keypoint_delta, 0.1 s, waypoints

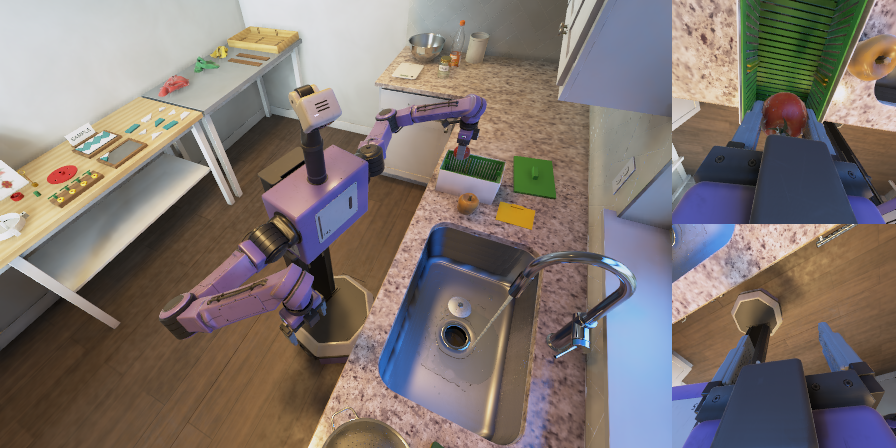R -133 785 321, 0 100 0, -68 0 -74, 94. L 474 855 1083, 3 100 -2, -46 0 -89, 56. Base. Camera 1945, -6 76 64, 100 7 0

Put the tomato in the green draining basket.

R501500500 L497552501502500503498501494 B500500500
